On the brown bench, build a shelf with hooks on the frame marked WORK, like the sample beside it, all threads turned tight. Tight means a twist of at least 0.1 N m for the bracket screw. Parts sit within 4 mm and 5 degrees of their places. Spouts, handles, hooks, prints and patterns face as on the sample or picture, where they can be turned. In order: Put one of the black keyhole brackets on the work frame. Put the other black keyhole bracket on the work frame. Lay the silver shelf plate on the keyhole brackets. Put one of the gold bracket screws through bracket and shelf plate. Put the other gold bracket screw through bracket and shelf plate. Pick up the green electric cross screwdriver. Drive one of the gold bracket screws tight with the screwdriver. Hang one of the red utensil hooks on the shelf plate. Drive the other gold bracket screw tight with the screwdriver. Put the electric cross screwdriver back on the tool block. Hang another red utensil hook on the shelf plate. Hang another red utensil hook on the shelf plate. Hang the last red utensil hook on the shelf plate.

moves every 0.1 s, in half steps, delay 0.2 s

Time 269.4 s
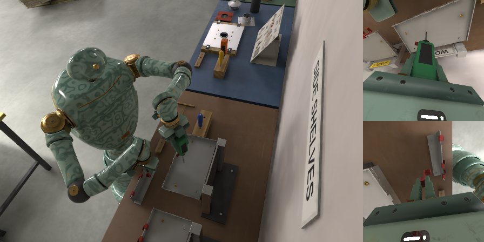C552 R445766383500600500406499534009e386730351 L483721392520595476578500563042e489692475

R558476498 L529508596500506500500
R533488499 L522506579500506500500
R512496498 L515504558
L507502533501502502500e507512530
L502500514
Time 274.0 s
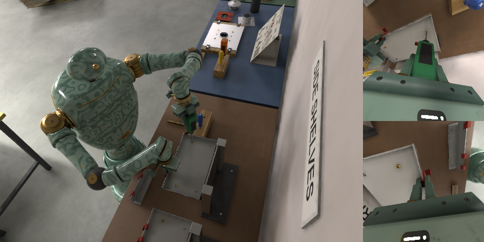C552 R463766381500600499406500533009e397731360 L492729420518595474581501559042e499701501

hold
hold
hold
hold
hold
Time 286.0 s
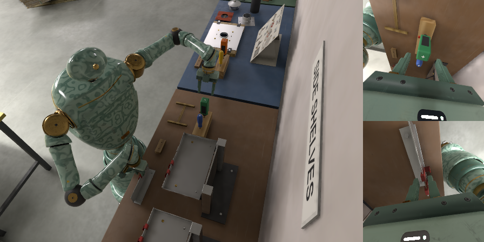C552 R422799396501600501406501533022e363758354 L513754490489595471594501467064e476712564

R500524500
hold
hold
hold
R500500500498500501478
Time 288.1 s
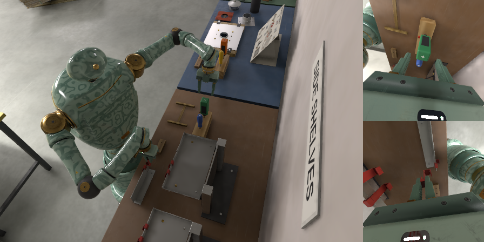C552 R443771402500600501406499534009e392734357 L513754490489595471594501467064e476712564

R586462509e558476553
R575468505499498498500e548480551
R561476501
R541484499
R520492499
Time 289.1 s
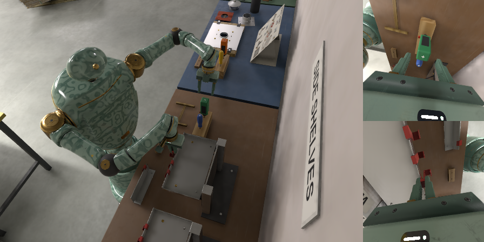C552 R469760405500600500406500533009e408726372 L513754490489595471594501467064e476712564

hold
R504502499500502500500
R507504496
R509506495
R507508496
R504512499
R501516502
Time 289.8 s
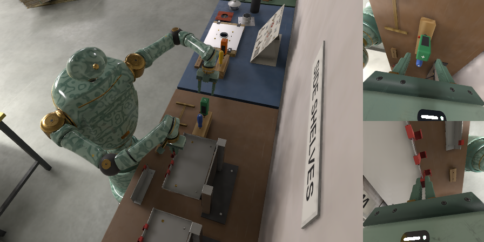C552 R471762404500600500406500534009e409727373 L513754490489595471594501467064e476712564

R500522500
R500524500
R500516500
hold
hold
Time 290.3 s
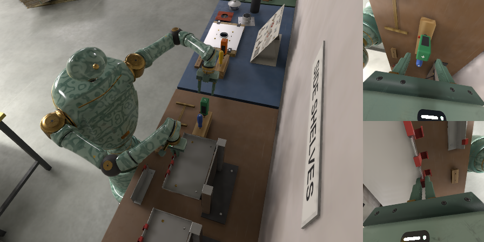C552 R472767404500600500406500534009e408731374 L513754490489595471594501467064e476712564

R500500500500500500515
hold
hold
hold
R497496500
R497484500
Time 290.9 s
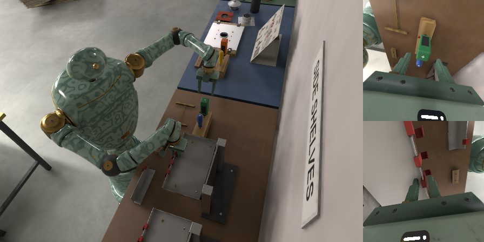C552 R472767404500600500406500534024e408731374 L513754490489595471594501467064e476712564

R496472501500500500504
R478464505
R455464509
R429480512e469488453
R411502515e459504448
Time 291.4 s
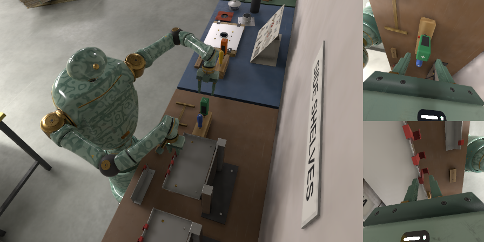C552 R467760405500600500406500534028e407725370 L513754490489595470594501467064e476712564

R408528515500500500500e452522452
R414548512e452536462
R423566507e453554472
R433578504501500502500e452566480
R442584502e450572487
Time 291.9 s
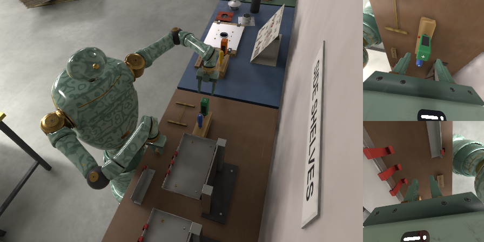C552 R445768408501600500406501534028e395732359 L513754490489595470594501467064e476712564

R445586499e448574494
R446582498e443572498
R448574497e442566499
R455558496
R466542497
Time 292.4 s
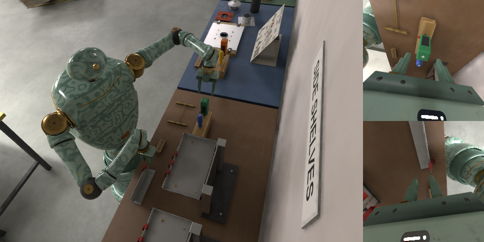C552 R431790408501600500406501534028e380751357 L513754490489595470594501467064e476712564

R483522499
R492510499
hold
hold
hold
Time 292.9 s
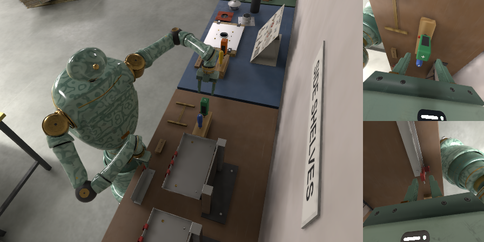C552 R426796407501600500406501534028e375756357 L513754490489595471594501467064e476712564

R500510500500500500494
R502524499
R500534497
R499534498
R499522498
R500508500e491514508
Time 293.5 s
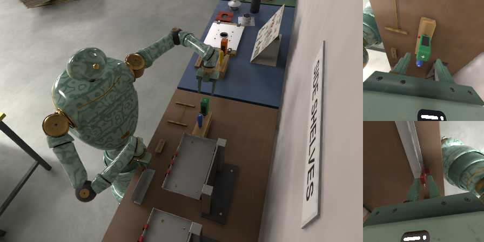C552 R426802407501600501406500534022e372761360 L513754490489595471594501467064e476712564

Re495508507
hold
hold
R498500501502500499478
hold
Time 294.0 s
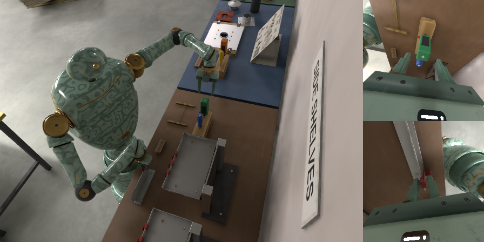C552 R426804407501600500406501534022e371762361 L513754490489595471594501467064e476712564

hold
hold
R498498501
R498484501
R497466503
R498442507
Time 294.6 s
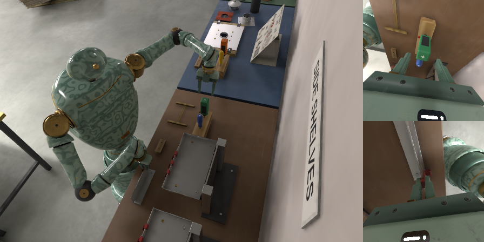C552 R426804407502600501406501534009e371762360 L513754490489595471594501467064e476712564

R503424513
R515412518
R531410521e569422495
R555422522e571434513
R576436519498500501500e571446529
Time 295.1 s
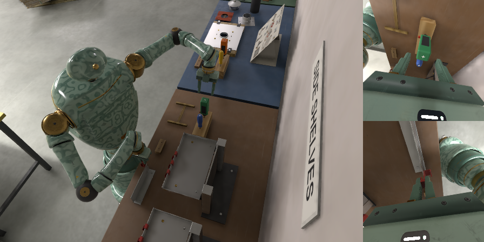C552 R428786410502600501406501534009e384745356 L513754490489595471594501467064e476712564

R588446518e569456539
R592454517
R594456515
R592456514499500498500
R588458512
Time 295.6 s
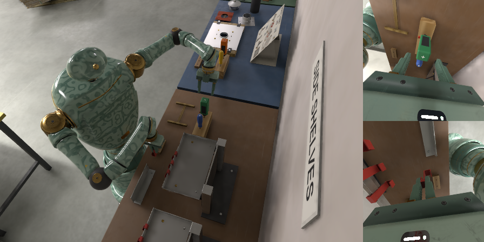C552 R450770415500600500406500534009e402732366 L513754490489595471594501467064e476712564

R583464509e545478559
R568472503e535484551
R551480499e523490540
R530490498
R512498498
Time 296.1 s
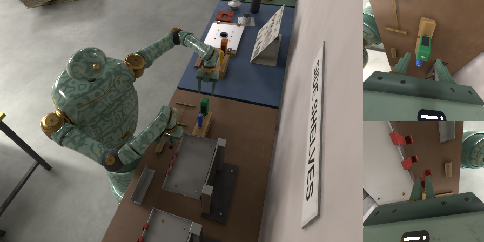C552 R471761417500600500406500534009e413725380 L513754490489595471594501467064e476712564

R503500497
hold
hold
hold
hold
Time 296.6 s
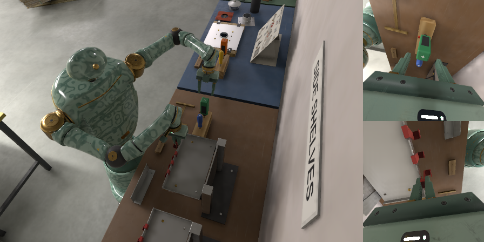C552 R474760417501600499406501534009e414725381 L513754490489595471594501467064e476712564

R503502495501500502500
R506504492e504494502
R509506495501500502500e504492502
R507508496e501494502
R504512499
R502516499
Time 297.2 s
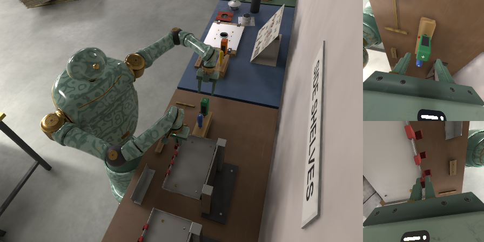C552 R476762416499600500406499534009e414724382 L513754490489595471594501467064e476712564

R500522500
R502524499
R500516500
hold
hold
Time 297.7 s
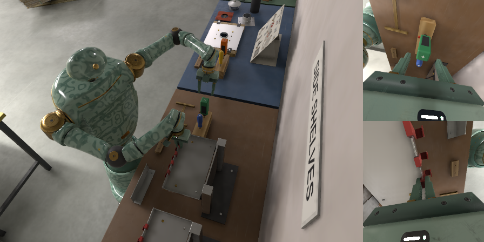C552 R476767415500600500406499534009e414728383 L513754490489595471594501467064e476712564

hold
R500500500500500500515
hold
hold
hold
R499490498
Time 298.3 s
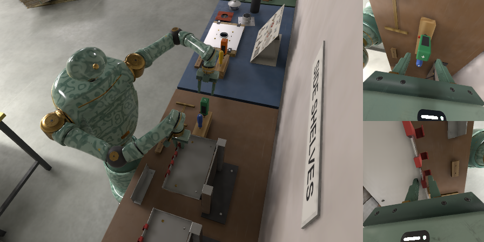C552 R476767415499600500406499534024e414728383 L513754490489595471594501467064e476712564

R499474498
R486456499
R465442498
R439442496
R422450495
